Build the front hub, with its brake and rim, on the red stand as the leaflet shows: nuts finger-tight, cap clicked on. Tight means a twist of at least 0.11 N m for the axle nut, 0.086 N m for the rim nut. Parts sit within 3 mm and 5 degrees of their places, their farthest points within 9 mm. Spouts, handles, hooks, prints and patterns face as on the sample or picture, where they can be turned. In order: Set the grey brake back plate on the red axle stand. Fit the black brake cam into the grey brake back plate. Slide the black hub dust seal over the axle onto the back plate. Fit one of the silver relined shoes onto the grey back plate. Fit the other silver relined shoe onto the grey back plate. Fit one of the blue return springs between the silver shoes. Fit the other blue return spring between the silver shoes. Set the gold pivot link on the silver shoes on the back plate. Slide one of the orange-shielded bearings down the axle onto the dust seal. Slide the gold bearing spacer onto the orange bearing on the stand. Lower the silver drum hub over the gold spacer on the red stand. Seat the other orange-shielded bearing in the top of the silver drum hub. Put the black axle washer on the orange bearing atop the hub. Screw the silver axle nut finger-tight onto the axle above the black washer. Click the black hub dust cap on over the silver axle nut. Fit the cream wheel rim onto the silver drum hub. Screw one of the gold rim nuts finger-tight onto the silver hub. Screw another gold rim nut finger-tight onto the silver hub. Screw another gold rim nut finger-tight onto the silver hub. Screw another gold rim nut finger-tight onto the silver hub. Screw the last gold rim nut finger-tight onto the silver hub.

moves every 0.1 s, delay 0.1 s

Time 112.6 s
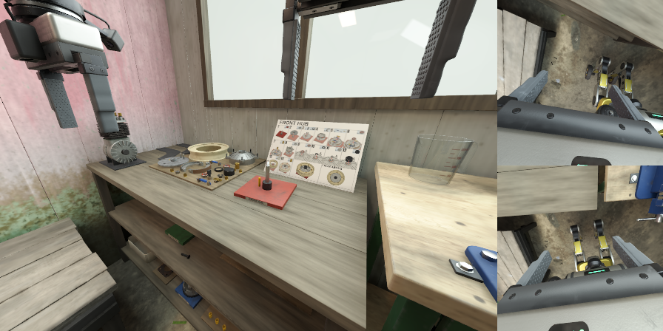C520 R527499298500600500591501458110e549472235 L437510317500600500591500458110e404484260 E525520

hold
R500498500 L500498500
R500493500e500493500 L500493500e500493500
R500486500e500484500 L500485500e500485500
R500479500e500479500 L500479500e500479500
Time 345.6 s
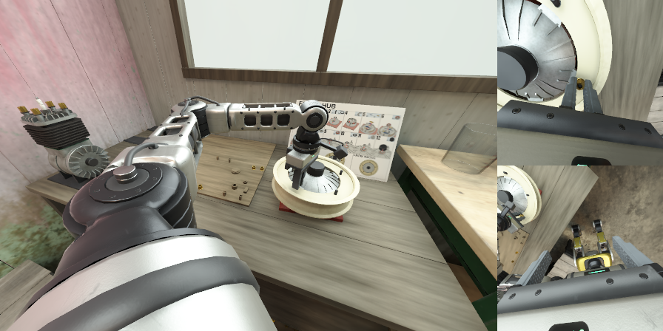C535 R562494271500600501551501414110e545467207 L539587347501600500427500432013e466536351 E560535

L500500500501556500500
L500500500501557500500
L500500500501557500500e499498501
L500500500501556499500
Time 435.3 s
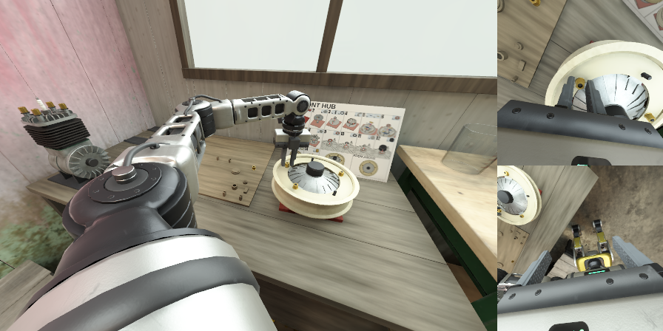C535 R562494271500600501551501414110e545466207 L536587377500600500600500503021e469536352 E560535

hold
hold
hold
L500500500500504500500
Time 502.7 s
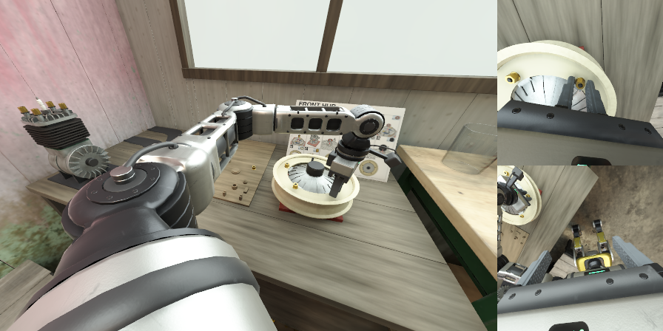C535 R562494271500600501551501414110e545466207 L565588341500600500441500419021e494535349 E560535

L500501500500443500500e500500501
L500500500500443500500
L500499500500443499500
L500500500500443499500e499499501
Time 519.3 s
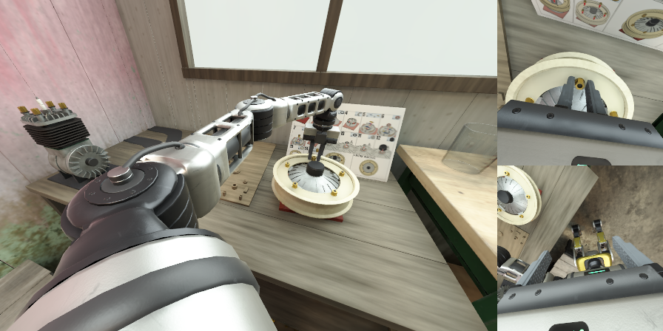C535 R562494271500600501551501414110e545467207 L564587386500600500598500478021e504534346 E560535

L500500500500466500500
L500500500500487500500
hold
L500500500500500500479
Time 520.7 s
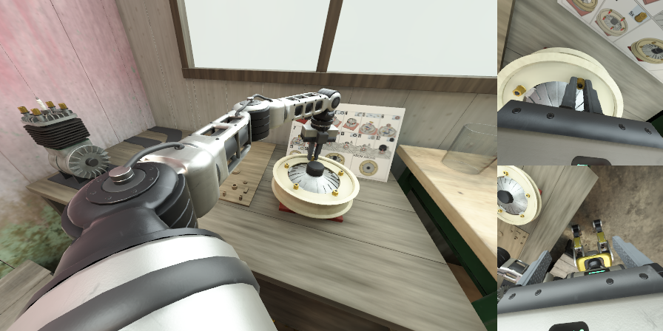C535 R562494271500600500551501414110e545466207 L563588387500600500600500500013e503535346 E560535

L500500500500552500500
L500500500500552500500
Re500501500 L500500500500552500500e500497500
L500500500500552500500
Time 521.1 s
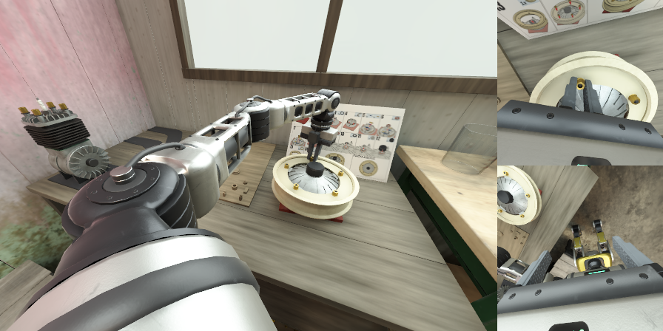C535 R562495271500600501551501414110e545466207 L563588387500600500565500424013e503536346 E560535

L500500500501553500500
L500500500501553500500
L500500500500552500500
L500500500500552500500
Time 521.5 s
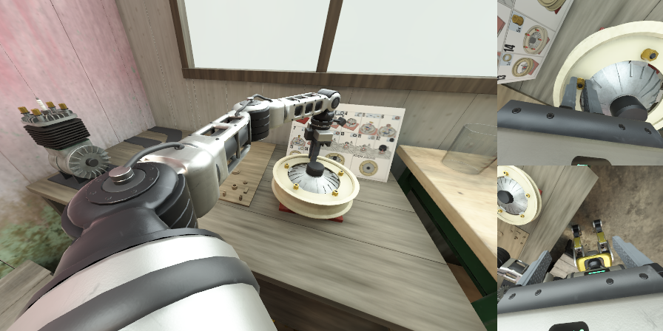C535 R562494271500600501551501414110e545466207 L563588387500600500494500400013e503535346 E560535

L500500500500552500500
Re500501500 L500500500500552500500e499497500
L500500500501552500500
L500500500501552500500
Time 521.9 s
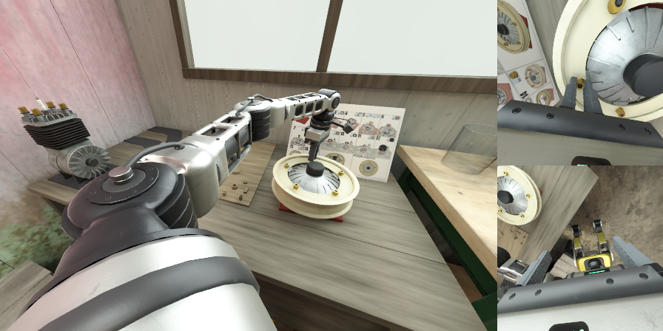C535 R562494271500600501551501414110e545466207 L563588387500600500427500432013e503535346 E560535

L500500500500552500500
L500500500500552500500
L500500500500553500500
Re500501500 L500500500500553500500e499498500
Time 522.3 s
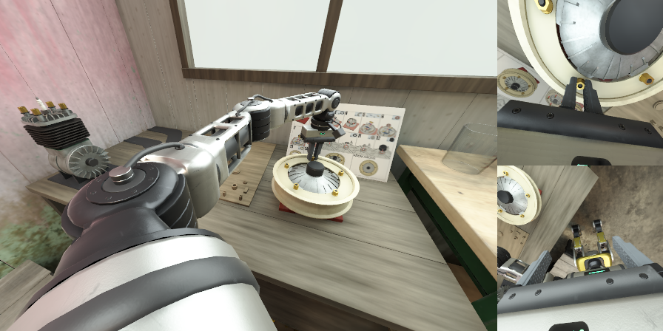C535 R562494271500600501551501414110e545466207 L563588387500600500400500491013e503535346 E560535

L500500500500552499500
L500500500500548499500
L500500500500531500500
L500500500500512500500
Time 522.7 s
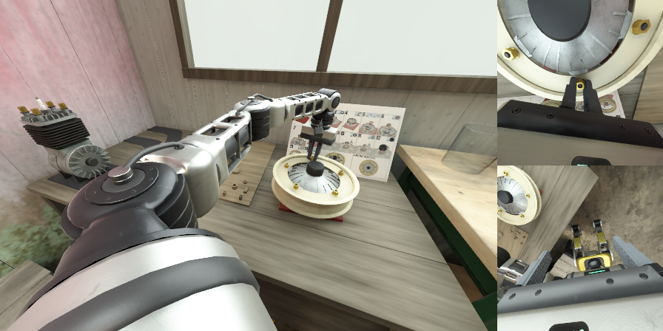C535 R562494271500600500551501414110e545467207 L563587387500600500425500566013e503535346 E560535

hold
hold
L500500500500500500510
L500500500500500500508
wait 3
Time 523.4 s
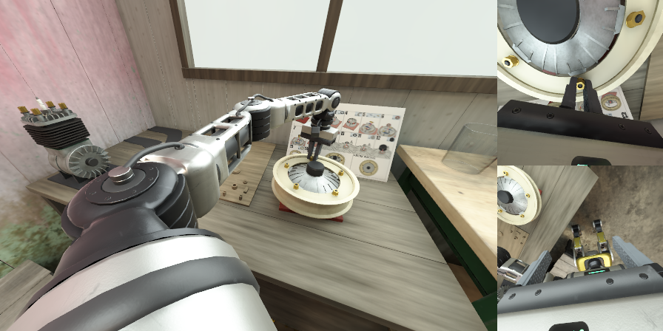C535 R562494271500600501551501414110e545467207 L563587387500600500428500570013e503535346 E560535

hold
L500500500500496500500
L500500500500476500500
L500500500500456500500e499499500
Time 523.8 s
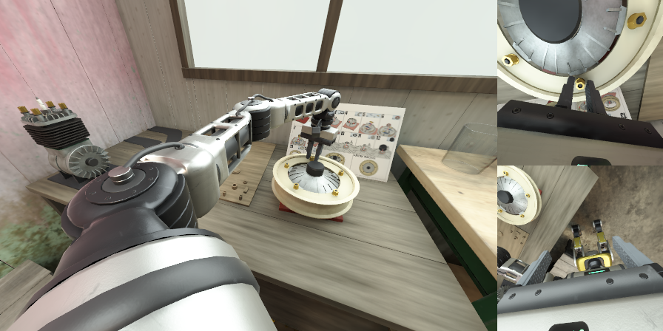C535 R562494271500600501551501414110e545467207 L563587387500600500424500565021e503535346 E560535

L500500500500445500500
L500500500500443500500
Re500501500 L500500500500443500500e499499500
L500500500500443500500
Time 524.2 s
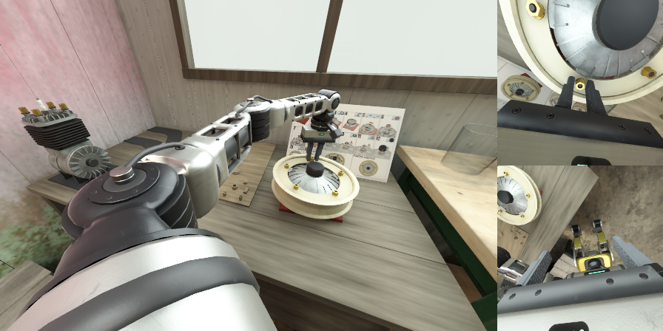C535 R562495271500600501551501414110e545466207 L563588387500600500400500492021e503535346 E560534

L500500500500443500500
L500500500500443500500
Re500501500 L500500500500443500500e500498500
L500500500500443500500
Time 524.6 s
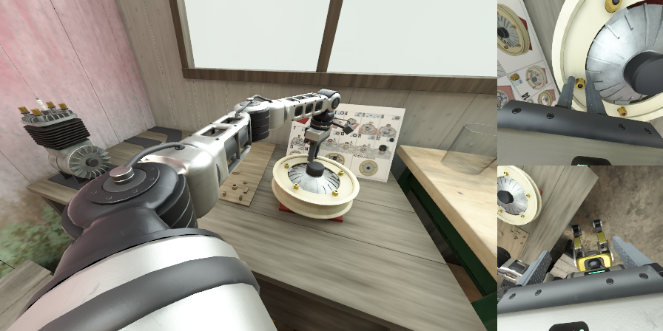C535 R562494271500600501551501414110e545466207 L563588387500600500439500421021e503535346 E560535

L500500500500442500500
L500500500499442500500
L500500500499443500500
Re500501500 L500500500500443500500e499498500
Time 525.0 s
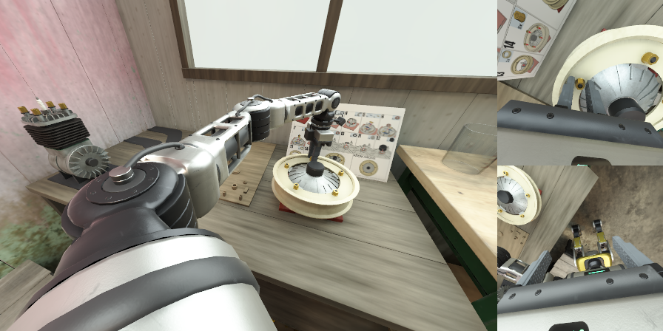C535 R562494271500600501551501414110e545466207 L563588387500600500519500402021e503535346 E560535

L500500500500443500500
L500499500500443500500
L500500499500443500500
L500501500500443500500e499499501
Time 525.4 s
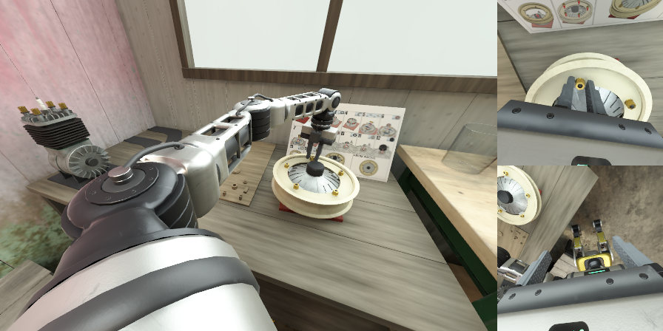C535 R562494271500600501551501414110e545467207 L563587387500600500585500448021e503535346 E560535

Re499501500 L500501500500442499500
L500500500500446499500
L500500500500466500500
hold
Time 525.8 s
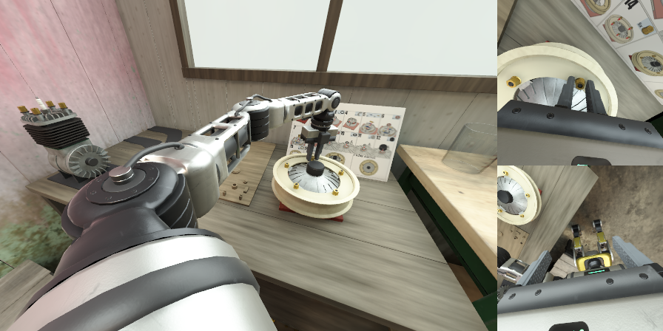C535 R562494271500600501551501414110e545467207 L563587387501600500597499523021e502535347 E560535

L500500500500498500500
L500500500500500500479
hold
hold
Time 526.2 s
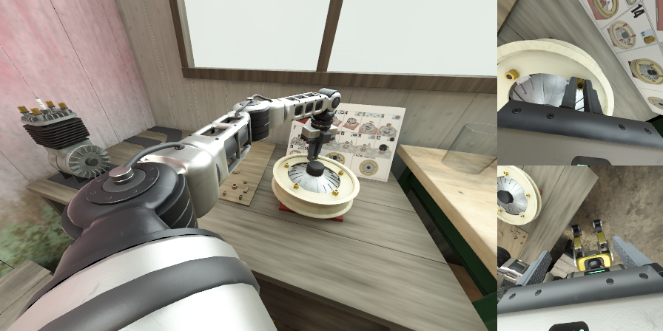C535 R562494271500600501551501414110e545467207 L563587387500600500596500528013e503535346 E560535

hold
L500500500500504500500e500497499
L500500500500523500500e500496500
L500500500500544500500
L500500500500555500500
